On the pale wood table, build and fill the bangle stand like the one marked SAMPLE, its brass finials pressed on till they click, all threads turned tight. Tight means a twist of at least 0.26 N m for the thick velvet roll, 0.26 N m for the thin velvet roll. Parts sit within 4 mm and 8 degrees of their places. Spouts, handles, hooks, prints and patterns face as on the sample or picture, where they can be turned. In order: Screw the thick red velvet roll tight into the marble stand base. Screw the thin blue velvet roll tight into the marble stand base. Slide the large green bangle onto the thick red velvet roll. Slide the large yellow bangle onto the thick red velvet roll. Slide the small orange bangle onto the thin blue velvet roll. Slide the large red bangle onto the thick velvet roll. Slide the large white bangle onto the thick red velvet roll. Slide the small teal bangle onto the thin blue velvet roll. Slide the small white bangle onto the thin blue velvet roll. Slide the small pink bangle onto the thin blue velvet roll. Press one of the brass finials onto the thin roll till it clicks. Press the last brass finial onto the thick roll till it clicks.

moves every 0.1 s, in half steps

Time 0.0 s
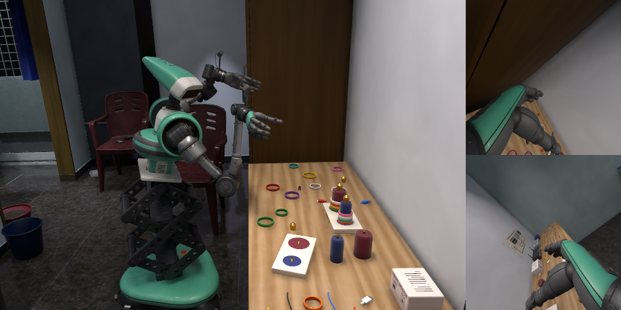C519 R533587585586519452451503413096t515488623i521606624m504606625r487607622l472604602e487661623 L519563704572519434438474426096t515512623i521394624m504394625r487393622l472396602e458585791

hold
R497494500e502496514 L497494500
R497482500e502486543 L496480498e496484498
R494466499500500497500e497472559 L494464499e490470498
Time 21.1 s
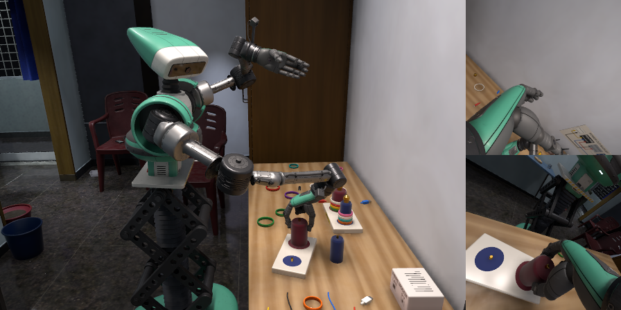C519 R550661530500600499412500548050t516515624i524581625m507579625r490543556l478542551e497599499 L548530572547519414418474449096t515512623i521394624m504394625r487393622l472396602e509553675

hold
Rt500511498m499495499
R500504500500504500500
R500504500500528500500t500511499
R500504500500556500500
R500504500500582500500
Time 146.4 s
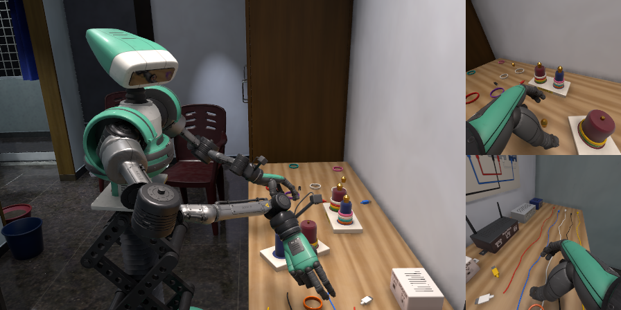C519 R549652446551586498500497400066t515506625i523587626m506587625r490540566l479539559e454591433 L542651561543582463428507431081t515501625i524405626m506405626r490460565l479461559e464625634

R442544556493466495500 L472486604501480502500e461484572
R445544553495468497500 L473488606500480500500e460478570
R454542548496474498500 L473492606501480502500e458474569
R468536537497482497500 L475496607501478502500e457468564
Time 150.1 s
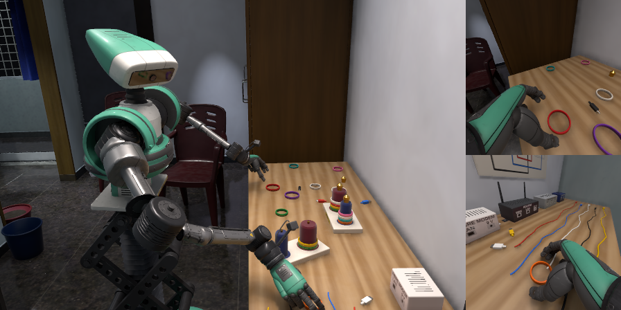C519 R547678461554584507524492403067t516506625i523587626m506587625r490540566l479539559e454603438 L530664658554584496482507402081t515501625i524405626m506405626r490460565l479461559e434591675

Rt499501499
Rt499502500i500498500m500497500
Rt499507500i500492500m500492500
R500504500t499512500i500489500m500489500
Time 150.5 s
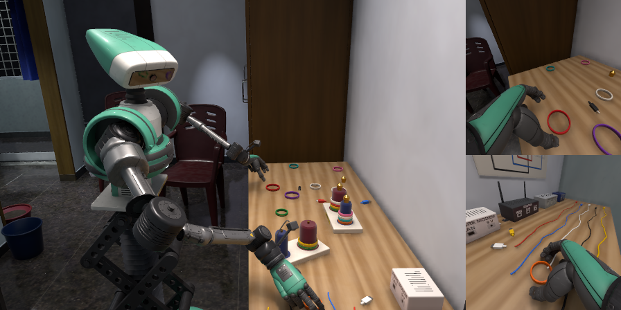C519 R547678461554584507525493403060t516508624i523582626m506582625r490540566l479539559e454603438 L530664658554584496482507402081t515501625i524405626m506405626r490460565l479461559e434591675

Rt499506500i500499500m500499500
Rt499511499i500498499m500498499r500501498l500500498
Rt499513498i500496499m500495499r500500497l501500497
hold
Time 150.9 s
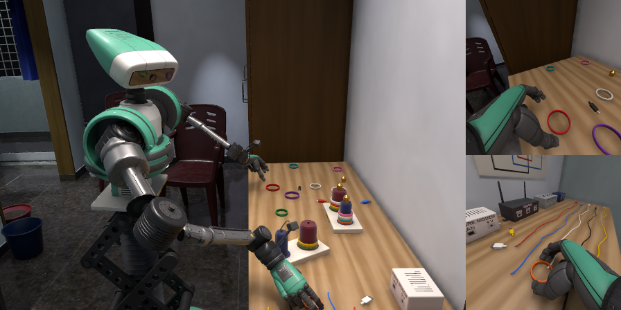C519 R547679461554584507524492403046t517518624i523577625m507580625r491540564l479539557e454603438 L530664658554584496482507402081t515501625i524405626m506405626r490460565l479461559e434591675

Rt499510499i500495500m499493499r500500497l501501497
R499500498i500497500m499492499r500500497
R499488498t499510499l500500498
R498474501i500498500m500491499r499500497l500500498e499482490
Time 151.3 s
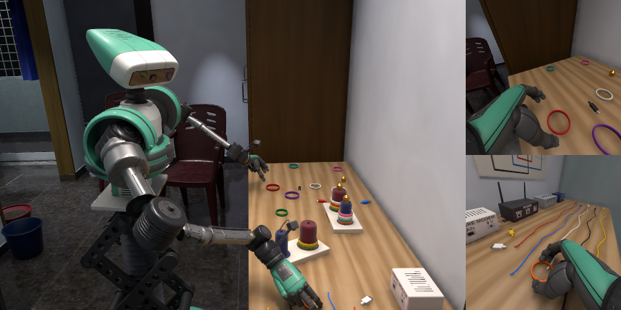C519 R547677461554584507524492403043t516519624i523573625m506580625r491540560l479540555e454603438 L530664658554584496482507402081t515501625i524405626m506405626r490460565l479461559e434591675

R497458513500496500500
R494450524500492500500m500490498r500501497l500501498
R487444544500490500500
R483442561500486500500t500508499m500492499r500501498l500501498
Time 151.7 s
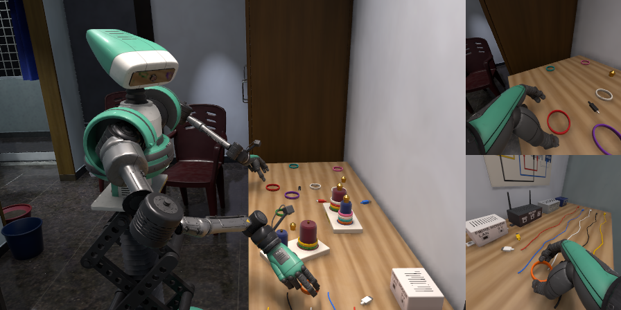C519 R545667468553584510530492405043t516519624i523572625m506580625r490541558l479541552e453598435 L530664658554584496482507402081t515501625i524405626m506405626r490460565l479461559e434591675

R481442574500484500500t500507499r499501499
R480444579500482500500i500501500l500501499e508486501
R480448585500480500500t499506499r500502499
R478450586500480500500t499505499m500493498r500501500
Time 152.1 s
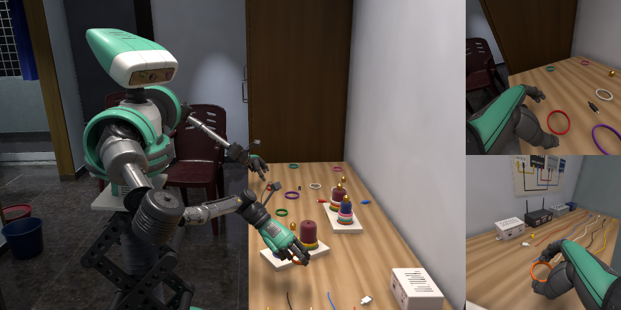C519 R540655485552584516543491410043t516518624i524573625m506580626r490542556l478542551e454596435 L530664658554584496482507402081t515501625i524405626m506405626r490460565l479461559e434591675

R475454589501480502500i500501500l500500501
R476458590501480502500t499506499m500493498r500500501
R478466589500482500500t500510499i500499500m500492499e532504523
R480474585500484500500t500511499i500498500r500501500l501500500e536504527
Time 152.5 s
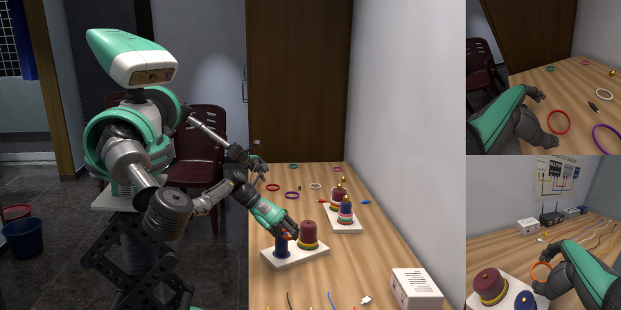C519 R535647504549584523554492416044t516518624i524573625m506579625r490542557l478542552e459597439 L530664658554584496482507402081t515501625i524405626m506405626r490460565l479461559e434591675

R482486572500488500500t500512499r500501499e530510527
R485498557500490500500t500510499m500491498l500500499e522512526
R490512537t499508499m500492498
R495516519502496499500t499505499i500501500
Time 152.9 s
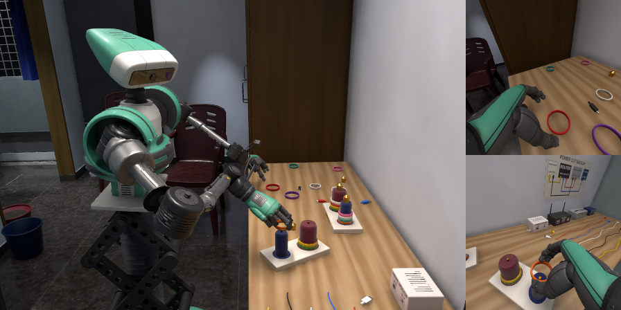C519 R533647515547584526559492420043t516519624i524572625m506580626r490543556l478542551e464599444 L530664658554584496482507402081t515501625i524405626m506405626r490460565l479461559e434591675

R497514505t499504499i500502500m500494498r500499501l501499501
Rt499503499m500494499r500499502l501499502
R500500500t499505499r500499503l501499503
Rt500509499i500499500m500493499l500500501
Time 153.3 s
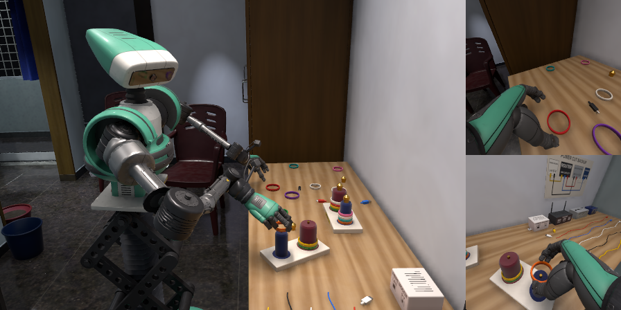C519 R532648515547584527560492420045t516517624i524574625m506579625r490542559l479541553e464600444 L530664658554584496482507402081t515501625i524405626m506405626r490460565l479461559e434591675

Rt500512499i500497500m500492499r500500499
Rt500513498m500491498l500501498
R500504500t500511499r500501498
R498510501t500508499m500492498r499501498
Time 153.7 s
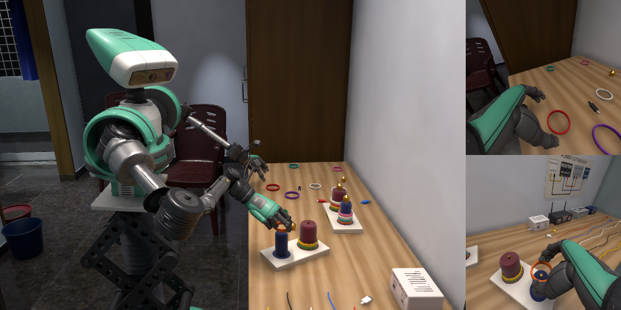C519 R532649515547584527560492420043t516518624i524572625m506580626r490542557l478541552e464600444 L530664658554584496482507402081t515501625i524405626m506405626r490460565l479461559e434591675

R497520503t500506499i500501500m500493498
R497528503t500504500i500502500m500494499r499500500
R498534501t499503500i500503500r500499502l501499502 L503504500
R500540500m500495499r500499503 L507510499
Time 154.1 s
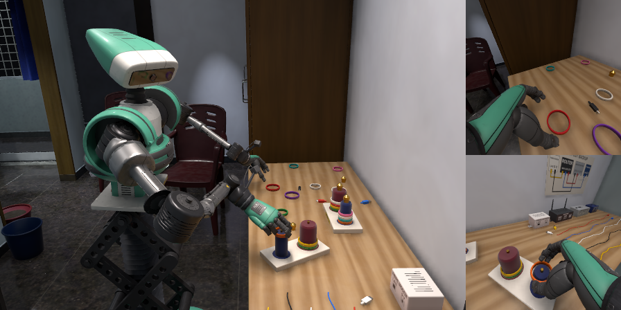C519 R532655516547584527560492420045t516516625i524574625m506579625r490542558l478541553e463603445 L530665658554584496482507402081t515501625i524405626m506405626r490460565l479461559e434591675

R500548500t499506499m500495499l501499502e501514507 L513520500
R499552498t500508499i500499500m500494499e501514510 L519528497499500498500
R500550500t500509499e498516510 L523536499
R500546500t500510499i500498500m500493499r500501498l500501499e498516510 L526540497
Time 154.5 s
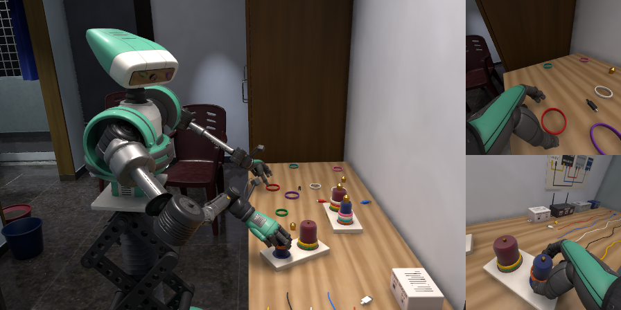C519 R532666516547584527560492420044t516517625i524574625m506579626r490542559l479540554e463606447 L535671658554584496482506402081t515501625i524405626m506405626r490460565l479461559e435598672

R499540498l500501498 L524542498
R499532498t500508499r500501497 L522536498
R500524500t500506499m500493498r500500499 L517526499
R498516501t500505499i500501500m500494498 L512518498
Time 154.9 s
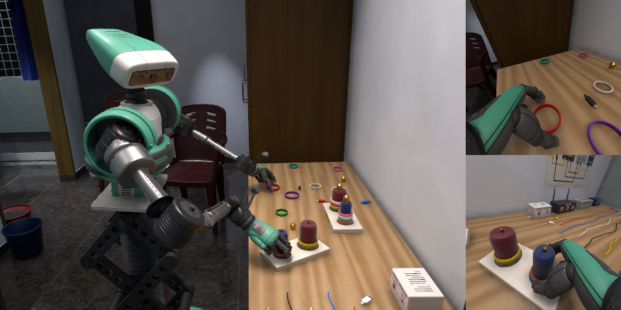C519 R532672516547584527560492420044t516518625i524574625m506579626r490543557l478541552e463609449 L539678657554584495482506402081t515501625i524405626m506405626r490460565l479461559e438606668

R499510498t499504499m500494499r500499502l501499501 L507510499
Rm500495499l501499502 Lt499500500
Rt500508499i500499500m500493499
Rt500513498i499497499m500492498l500501500 Lt499495500i499502500m500502499
Rm500491498r500501498l500501499 Lt499490501i499504501m500505500r500500497l501499498
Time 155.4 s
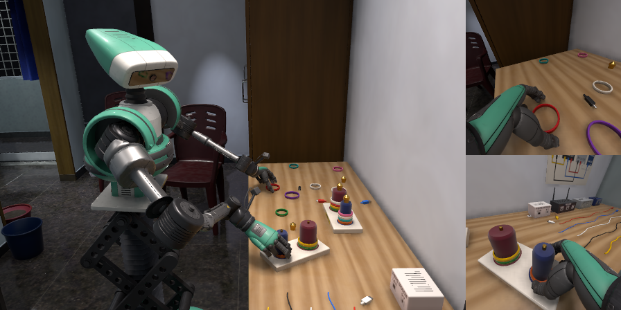C519 R532673515548584527560492420044t516517624i524574625m506579625r490542559l479540554e462609449 L540679657554584495482506402081t516502625i524406626m507405625r490460565l479461559e438607668

Rt500506499i500499500m500496499r500500499l500500499 Lt500488501i499505501m500506500
Rt500499500i501501500m500500501r500500501l500499501 Lt499488501i500505500m500506500l501499497
Rt500498500i501502500m500501500r500499501l500499501 Lr500500497
Rt500498500i500503500m500502500 Lt499493500i500503500m500504500l500500498
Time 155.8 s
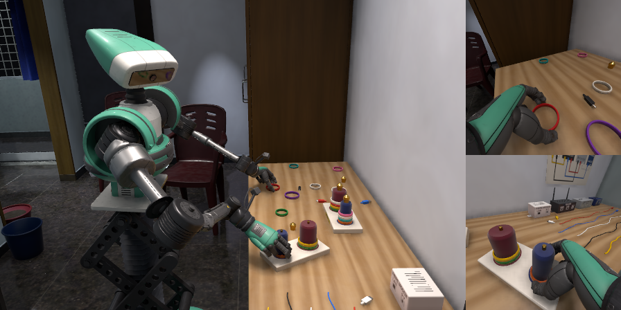C519 R532673515547584527560492420047t517516624i524575625m507579626r490542559l478540554e462609449 L540679657554584495482506402065t517492626i523412626m507411625r490460562l479460556e438607668

R501500502t500498500i500503500m500503500 Lt498493499i500503500m500504500r500500497l500500498
Rt500497500i500504500m500503500 Li500503500r500500497l500500498
Rt499491500i500509501m500508500r500500502l501500502 Lt498494499i500504500m499505500l500499498
Rt498490500i500509501r500499505 Lt499493499i500504499m499507499r500499497l500499498
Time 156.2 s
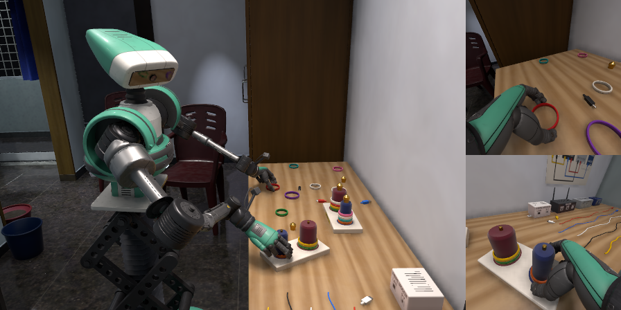C519 R532673515547584527560492420057t517512624i524582625m507585625r490541560l478540555e462609449 L540679657554584496482506402060t517489625i523416626m507412625r491460559l479460553e438607667

Rt498490500m500503500 Lt499492499i500505499m499509499l500499498
Rt497492500r500499504l500500502 Lt499491499i500504499r499499498l500499498
Lt499489499i500504500m500510499r499499499
Rr500500502l500500502
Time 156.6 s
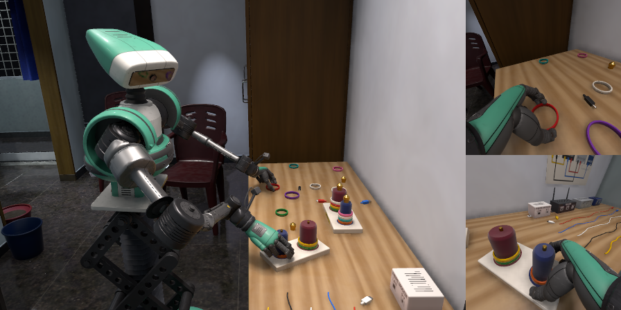C519 R532673515547584527560492420066t516506625i524586626m507587625r490540565l478540557e462609449 L540679657554584496482507402057t517488625i523421625m506412625r490459556l478458551e439607667

R495496497t497496499l500500502 Lt499492499r500498499
R488486492 Lt499494500i500499500m500508500
R480470485t499500500 Lt499496500r500499501l500500501
R473458481t501504501 Lt499497500i500498500m500507500r500501502l500501502
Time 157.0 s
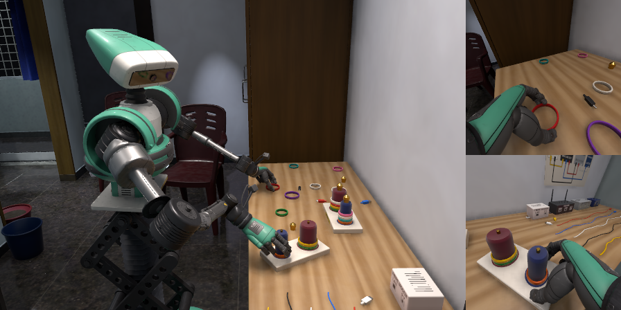C519 R529669513547584527560492420069t513503624i524586626m507587625r490540566l478540559e461608446 L540679657554584496482507402058t517490625i523421625m507413625r490457556l478458552e438607667

R473454473l501499501e482470466 Lt499497500i500498500m500506500r500501503l501501503
R482454466501504502500t501503500 Lr500501503
R494452453501506502500 Lt499494500m499507500
R504450436501506504500 Lt499491499i500501500m499508499
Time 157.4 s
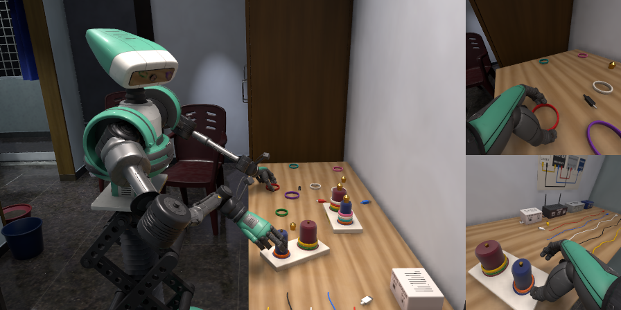C519 R526659505547584526557493418065t514507624i524586626m507587625r490540566l479539559e456601439 L540679657554584496482507402059t517490625i523419625m507413625r490458560l479459554e438607667

R516448422501508504500 Lt500489499i500502500r500499498l500500499
R523450415501510504500 Li500503500m499509499l500500498
R528454412504512505500e462450464 L500494500t500492500i500501500r500499497
R531456409504512505500e463452468 L498480501t499495500i500499500m500508499l500499499
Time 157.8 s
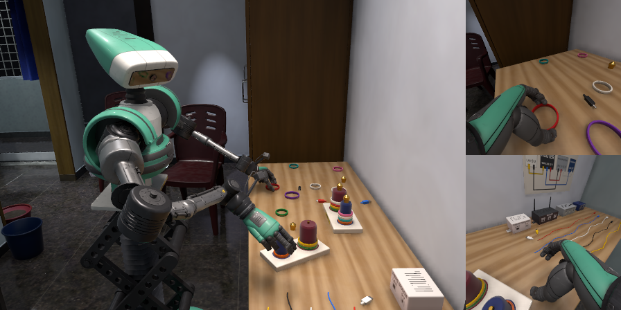C519 R531649486546585524551496414065t514507624i524586626m507587625r490540566l479539559e448592430 L540678657554584496482507402057t517489625i523421625m506413625r490457557l478459552e438607667

R532462408501510504500e465458474 L501460494500502500500t499496500i500498500m500507499r499500500
R531472409501510504500 L502448477500504500500t499496500i500498500m500506500r500501502l500500501
R529482419503510503500 L505442456500508500500t499496500r500501503l501501502
R525496433501508502500 L507442434500512500500t499493500
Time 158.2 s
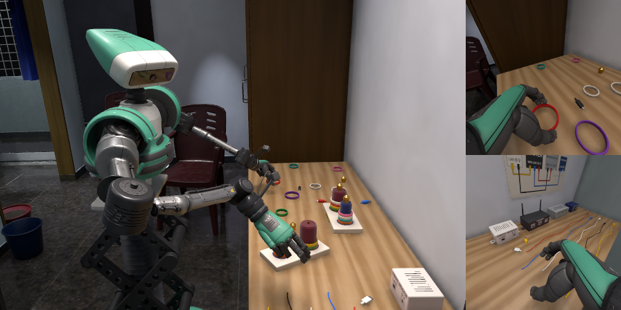C519 R537644469545586522546499411065t514507624i524586626m507587625r490540566l479539559e441585426 L540667651554584494478507403059t516491625i524419625m506414626r490458559l479459554e438603670

R518510453501504502500 L512444417500514500500t500491500i500501500m500507499r500500501
R509520474 L513448409500516500500t500488499i500503500m500508498r500499498l500499499e523512486
R504518489500502500500 L513452403500518500500l500499498e527518483
L512458402500518500500t500490499r500499497e529526476
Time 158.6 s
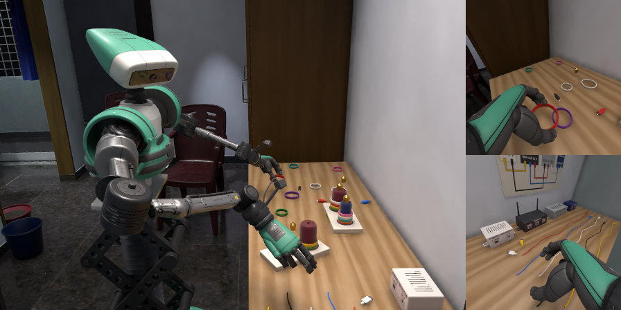C519 R539647463545586522544500410065t514507624i524586626m507587625r490540566l479539559e440584426 L543656631553584488467507406057t517489625i523422625m506413625r490458558l478459553e443605667

L513462400500518500500t499493500i500499500m501508499l500500498e533532470
L513462400499518498500t499495500i500498500m501507500l500500499e537530466
L512468399500518500500t499497500i500497500r500501501l500501501e539530462
L514470398500520500500m500506500r500501503l501501503e541528458
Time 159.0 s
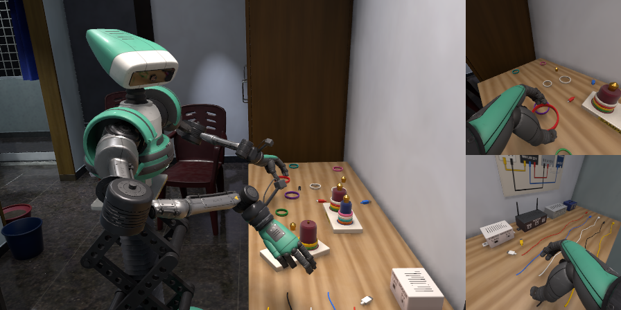C519 R539647463545586522544500410065t514507624i524586626m507587625r490540566l479539559e440585426 L545649609551584481455507411059t516490625i524420625m507414626r490458557l478459552e450612660

L514470398500520500500t499495500e542526454
L514472398499520498500t500491499i500501500m500507499e544524450
L514474398499520498500t500487499i500503500m500508499r499500499l500499499e545522447
L512478396498520501500t500486499i500504500m500509499r499499498l500499498e544518443
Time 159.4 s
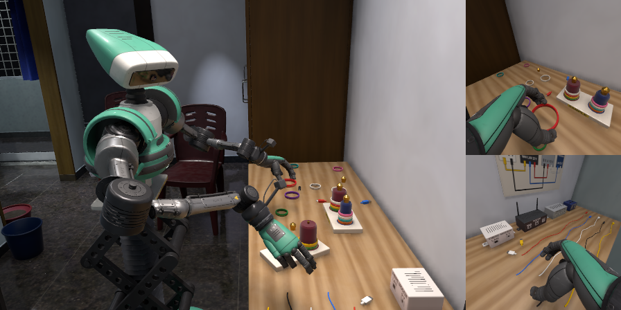C519 R539647464545586522544500410065t514507624i524586626m507587625r490540566l479539559e440585426 L548644587548584474442507419057t516489624i524421625m507413626r490458559l479459554e460617649

L512480396500520500500t500490500i500502500r500499497e545514439
R500500500 L514480395500520500500t500493500i500499500m500508499r500499498l500499498e544510437
L514484395500518500500t500495500i500498500m500507499l500500499e541508434
L514486395499518498500t499496500i500497500m500506499r500500501l500501501e539504431
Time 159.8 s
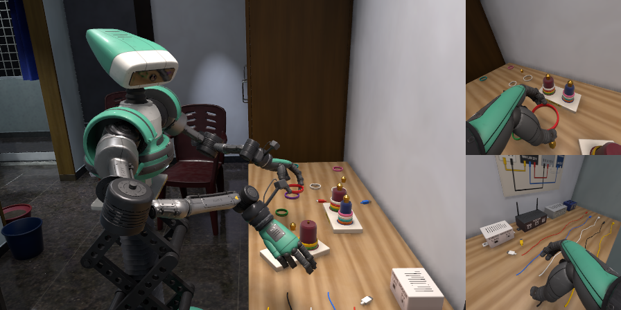C519 R539647463545586522544500410065t514507624i524586626m507587625r490540566l479539559e440585426 L551640565543584468432507427058t517490625i524421625m507413626r490457557l478458552e469620636

L514490395499518498500t499497500r500501503l501501502e536502431
L514494395500518500500t499495500l501501503e534498428
L514500395498516501500t500490499i500502500m500507499e529496426
L514508398498516501500t500486499i500504500m500508499r500500499l500500499e524496428
